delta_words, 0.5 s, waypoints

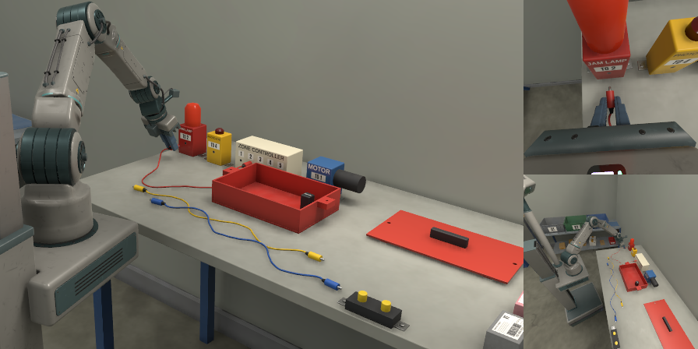R -252 624 1833, 30 87 39, 79 1 -61, 13. Base. Camera 1470, 2 36 93, 100 -5 0

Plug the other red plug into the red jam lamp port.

R right 14 away 16 close 13 B500500499
